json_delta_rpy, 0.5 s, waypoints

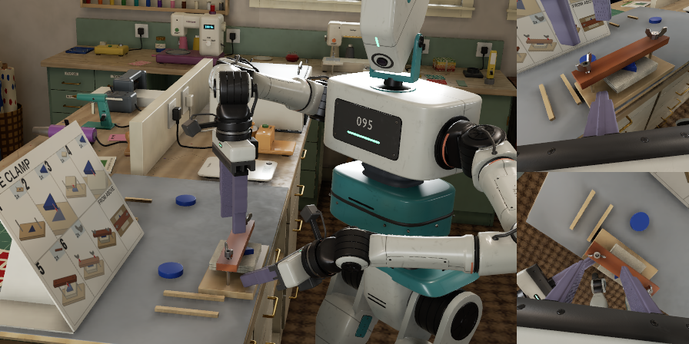R 509 21 180, -2 1 -100, -31 -95 0, 69. L 496 62 62, 24 -82 -52, -96 -28 -1, 0. Base. Camera 1239 1056 732, -57 -75 -34, -80 60 3

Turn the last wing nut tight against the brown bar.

{"right": {"position": {"x": 13.5, "y": 11.6, "z": -17.5}, "rotation": {"roll": 0.0, "pitch": -0.8, "yaw": 3.1}}, "left": {"position": {"x": -1.2, "y": 0.6, "z": -6.8}, "rotation": {"roll": 0.7, "pitch": 0.6, "yaw": -0.2}}, "base": {"forward": 0.0, "left": -0.1, "turn_left": 0.0}}
